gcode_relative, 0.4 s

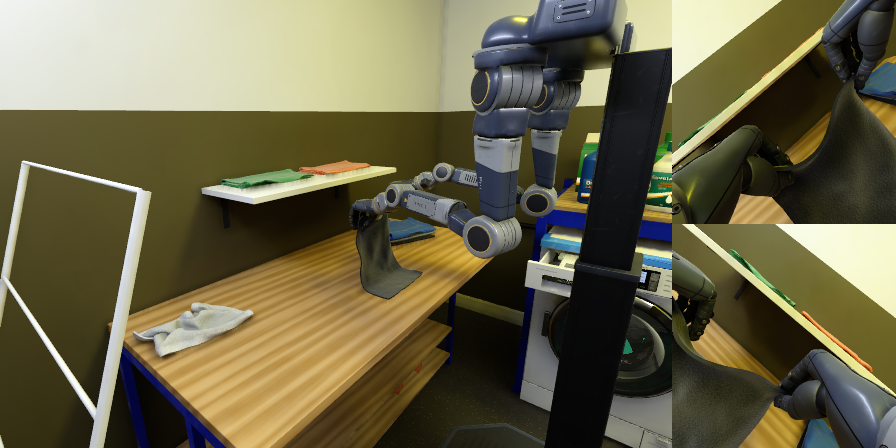R 561 -129 1039, 43 11 -90, 87 22 44, 0, tips 14 40 125, 19 53 126, 5 51 125, -13 47 121, -27 49 109. L 551 50 1011, 43 -10 -90, -87 22 -44, 0, tips 15 -39 125, 21 -53 126, 4 -51 126, -13 -47 122, -27 -49 109. Base. Camera -153 973 1354, 64 -72 -28, -75 -66 -3

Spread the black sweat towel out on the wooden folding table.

T1 G91 G1 X3.9 Y-0.1 Z-4.8
T2 G91 G1 X4.3 Y0.0 Z-5.1 A0.0 B0.0 C0.0 S0.4
